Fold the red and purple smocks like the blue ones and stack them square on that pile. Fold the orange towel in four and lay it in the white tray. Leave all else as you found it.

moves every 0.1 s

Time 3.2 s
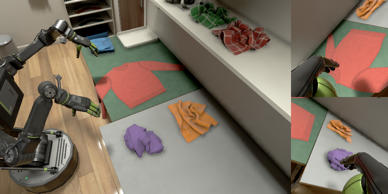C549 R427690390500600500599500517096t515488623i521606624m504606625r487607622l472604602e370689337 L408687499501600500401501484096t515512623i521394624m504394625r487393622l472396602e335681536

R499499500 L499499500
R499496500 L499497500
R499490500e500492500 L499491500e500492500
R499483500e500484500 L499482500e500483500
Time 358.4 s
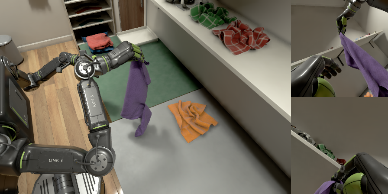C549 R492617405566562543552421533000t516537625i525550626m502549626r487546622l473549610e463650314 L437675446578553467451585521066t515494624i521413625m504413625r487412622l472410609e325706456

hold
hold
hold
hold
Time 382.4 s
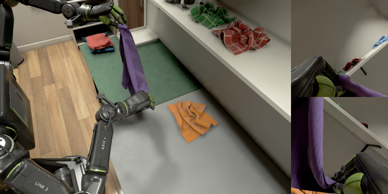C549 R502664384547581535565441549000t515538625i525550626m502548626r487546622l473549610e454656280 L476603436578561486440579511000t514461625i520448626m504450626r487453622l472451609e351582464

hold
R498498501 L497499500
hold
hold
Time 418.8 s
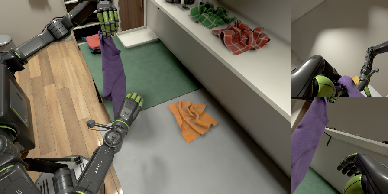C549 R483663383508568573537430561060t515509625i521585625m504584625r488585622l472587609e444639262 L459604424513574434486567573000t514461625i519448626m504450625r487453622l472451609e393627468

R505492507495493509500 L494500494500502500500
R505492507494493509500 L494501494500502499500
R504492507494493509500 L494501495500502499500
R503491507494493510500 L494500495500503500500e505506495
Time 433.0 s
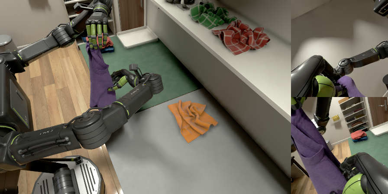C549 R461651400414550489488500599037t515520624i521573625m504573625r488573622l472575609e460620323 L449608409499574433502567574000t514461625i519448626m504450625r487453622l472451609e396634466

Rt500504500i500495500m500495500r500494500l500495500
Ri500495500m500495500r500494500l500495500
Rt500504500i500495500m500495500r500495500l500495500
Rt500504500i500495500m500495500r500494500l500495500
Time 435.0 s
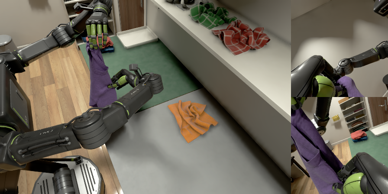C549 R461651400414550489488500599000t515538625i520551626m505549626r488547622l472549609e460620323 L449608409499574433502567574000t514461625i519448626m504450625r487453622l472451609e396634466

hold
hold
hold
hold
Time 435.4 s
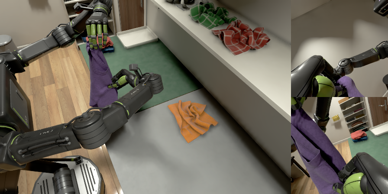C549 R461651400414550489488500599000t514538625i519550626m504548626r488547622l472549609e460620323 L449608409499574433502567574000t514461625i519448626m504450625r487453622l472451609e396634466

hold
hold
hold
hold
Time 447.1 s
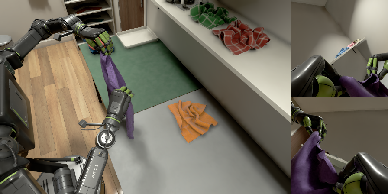C549 R477648386525541587515409539000t514538625i519550625m504548625r488547622l472549609e440667264 L458624419560570460442572539000t514461625i519448626m504450625r487453622l472451609e359638489

R501494502503509496500 L501505509500488500500
R502492503499510500500 L501504508500487501500
R502491504495511503500 L501504509500486501500
R501490505493511505500 L501504510501485501500
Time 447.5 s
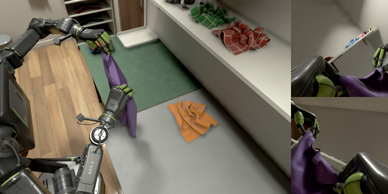C549 R479645387539542582520409537000t514538625i519550625m504548625r488547622l472549609e441671268 L459627424566570472435571527000t514461625i519448626m504450625r487453622l472451609e357637490

R501490506492510506500 L501505510501485502500
R502490508492510506500 L502505510500486502500
R502489508492511505500 L502505511500486501500
R502488509492511506500 L502505511501486501500
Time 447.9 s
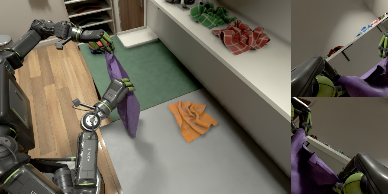C549 R480642390547555569534416543000t514538625i519550625m504548625r488547622l472549609e449664275 L460629429569572487429570512000t514461625i519448626m504450625r487453622l472451609e359638489

R502488510491511506500 L502505512501485501500
R503488511491511505500 L502505512501485501500
R503487511492511505500 L502505512500486502500e510496496
R502488510493510505500 L502504511500487502500
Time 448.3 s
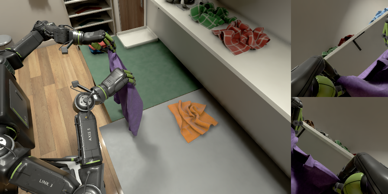C549 R482637395551567554548426547000t514538625i519550625m504548625r488547622l472549609e458658289 L462632436568573503427568496000t514461625i519448626m504450625r487453622l472451609e363638488

R501489509494508504500 L502503510501489501500
R501491506495506503500 L501502507501492500500
R500494504496505502500 L500501505501494500500
R499496502 L500500501500496501500
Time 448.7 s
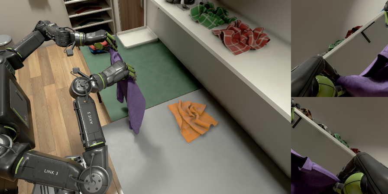C549 R483634398552574543557433547000t514538625i519550625m504548625r488547622l472549609e461652300 L463634440567574512428568487000t514461625i519448626m504450625r487453622l472451609e366638487

hold
L499499499
hold
hold
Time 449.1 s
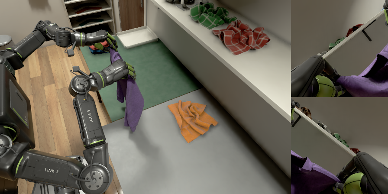C549 R483634398553574542557433547000t514538625i519550625m504548625r488547622l472549609e462652300 L463634440566574513427567486000t514461625i519448626m504450625r487453622l472451609e366638487

hold
R499499499500500501500
hold
hold
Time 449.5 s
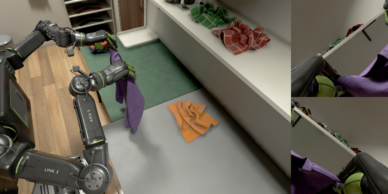C549 R483634398552574542558433547000t514538625i519550625m504548625r488547622l472549609e462652300 L463634440566574513427567486000t514461625i519448626m504450625r487453622l472451609e366638487

hold
hold
hold
hold
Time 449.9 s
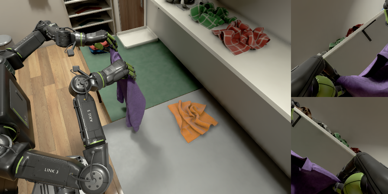C549 R483634398552574542558433547000t514538625i519550625m504548625r488547622l472549609e462652300 L463634440566574513427567486000t514461625i519448626m504450625r487453622l472451609e366638487

hold
hold
hold
hold
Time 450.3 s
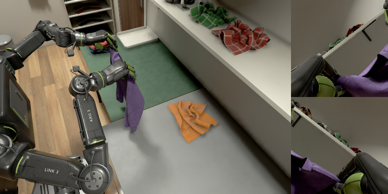C549 R483634398552574542558433547000t514538625i519550625m504548625r488547622l472549609e462652300 L463634440566574513427567486000t514461625i519448626m504450625r487453622l472451609e366638487

hold
hold
hold
hold
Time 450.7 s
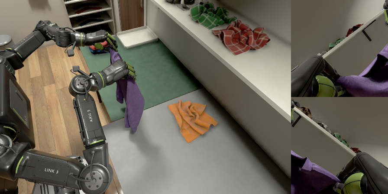C549 R483634398552574542558433547000t514538625i519550625m504548625r488547622l472549609e462652300 L463634440566574513427567486000t514461625i519448626m504450625r487453622l472451609e366638487

hold
hold
hold
hold
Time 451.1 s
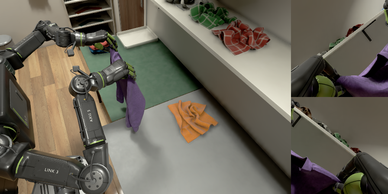C549 R483634398552574542558433547000t514538625i519550625m504548625r488547622l472549609e462652300 L463634440566574513427567486000t514461625i519448626m504450625r487453622l472451609e366638487

hold
hold
hold
hold
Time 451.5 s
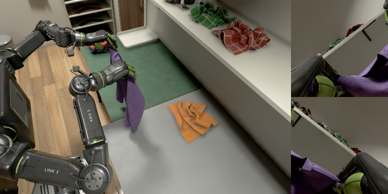C549 R483634398552574542558433547000t514538625i519550625m504548625r488547622l472549609e462652300 L463634440566574513427567486000t514461625i519448626m504450625r487453622l472451609e366638487

hold
hold
hold
hold
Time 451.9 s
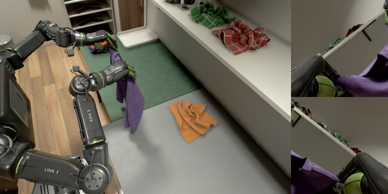C549 R483634398552574542558433547000t514538625i519550625m504548625r488547622l472549609e462652300 L463634440566574513427567486000t514461625i519448626m504450625r487453622l472451609e366638487

hold
hold
hold
hold
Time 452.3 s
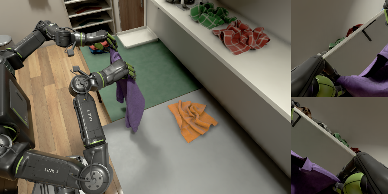C549 R483634398552574542558433547000t514538625i519550625m504548625r488547622l472549609e462652300 L463634440566574513427567486000t514461625i519448626m504450625r487453622l472451609e366638487

hold
hold
hold
hold
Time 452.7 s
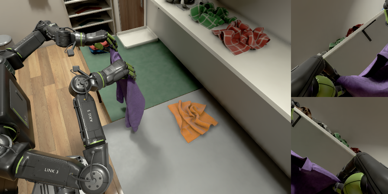C549 R483634398552574542558433547000t514538625i519550625m504548625r488547622l472549609e462652300 L463634440566574513427567486000t514461625i519448626m504450625r487453622l472451609e366638487

hold
hold
hold
hold
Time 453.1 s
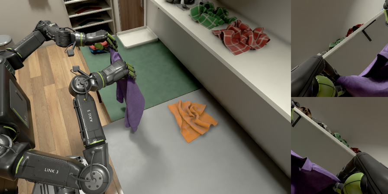C549 R483634398552574542558433547000t514538625i519550625m504548625r488547622l472549609e462652300 L463634440566574513427567486000t514461625i519448626m504450625r487453622l472451609e366638487

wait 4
R500499499500501500500 L499498501
R502498497 L499498503500499501500
R503498496499502501500 L499498505500498502500
R504498495498503502500 L499498506500498502500
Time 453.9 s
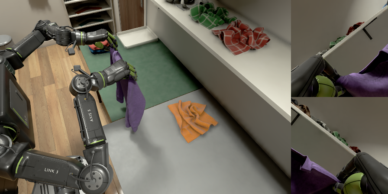C549 R484634397552575540560434546000t514538625i519550625m504548625r488547622l472549609e462652300 L463634442564576514426565484000t514461625i519448626m504450625r487453622l472451609e366637487

R505498495498503502500 L499498507500497502500
R505497495499502502500 L498498507499497502500
R504498495499502502500 L498498506499498502500
R503498495498502501500 L499497505500498502500
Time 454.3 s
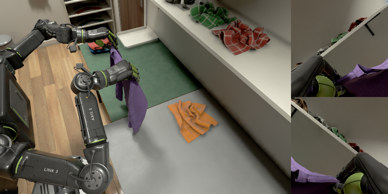C549 R487634395551578537563437546000t514538625i519550625m504548625r488547622l472549609e462650300 L463633445561578515425563481000t514461625i519449626m504450625r487453622l472451609e366637487

R502498496499502501500 L499498503
R501499497 L499498502500499501500
hold
hold
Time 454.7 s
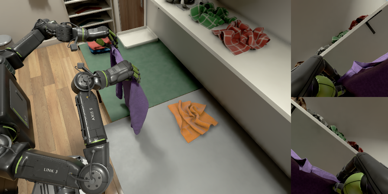C549 R488634394551578536564438545000t514538625i519550625m504548625r488547622l472549609e462650300 L463633446560579516424562480000t514461625i519449626m504450625r487453622l472451609e366636487

hold
hold
hold
L499499499
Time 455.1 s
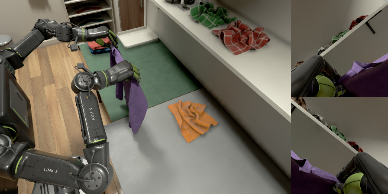C549 R488634394551578536564438545000t514538625i519550625m504548625r488547622l472549609e462650300 L463633446560579516424562480000t514461625i519449626m504450625r487453622l472451609e366636487

hold
hold
L499499499
hold
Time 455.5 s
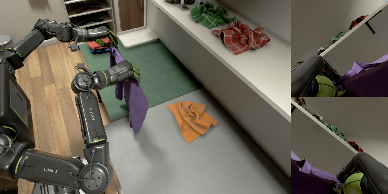C549 R488634394551578536564438545000t514538625i519550625m504548625r488547622l472549609e462650300 L463633446560579516424562480000t514461625i519449626m504450625r487453622l472451609e366636487

hold
hold
hold
hold
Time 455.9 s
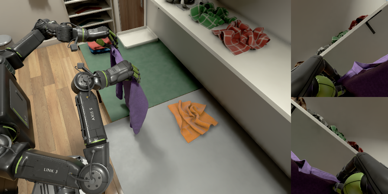C549 R488634394551578536564438545000t514538625i519550625m504548625r488547622l472549609e462650300 L463633446560579516424562480000t514461625i519449626m504450625r487453622l472451609e366636487

hold
hold
hold
hold
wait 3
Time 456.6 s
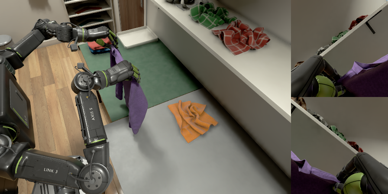C549 R488634394551578536564438545000t514538625i519550625m504548625r488547622l472549609e462650300 L463633446560579516424562480000t514461625i519449626m504450625r487453622l472451609e366636487

hold
hold
hold
hold
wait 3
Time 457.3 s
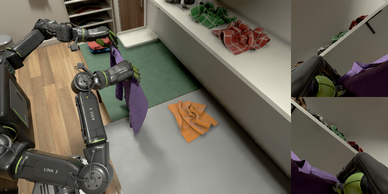C549 R488634394551578536564438545000t514538625i519550625m504548625r488547622l472549609e462650300 L463633446560579516424562480000t514461625i519449626m504450625r487453622l472451609e366636487

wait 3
B501502500
B503507500
B506516500
R499499503499500500500 B509525500
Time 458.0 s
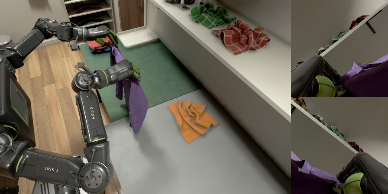C549 R488633396551578536564438545000t514538625i519550625m504548625r488547622l472549609e462650304 L463633448560579517424562480000t514461625i519449626m504450625r487453622l472451609e366636490

B512534500
B514541500
B517548499
B519553499
